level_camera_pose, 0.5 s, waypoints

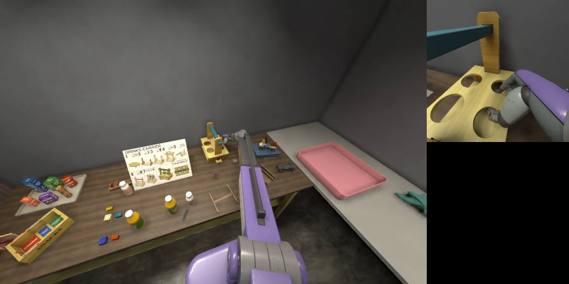R 53 809 859, -58 79 -20, -32 0 95, 17, tips 15 23 122, 15 74 123, 7 36 87, -8 31 78, -18 32 70. Base. Camera 897, 0 67 74, 100 0 0
R513702465442579480468500595017t500500500i500500500m500500500r500500500l500500500 B500500500

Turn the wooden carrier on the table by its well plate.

R513702465442579480468500595000t504533486i505464490m500497494r500499494l502499494
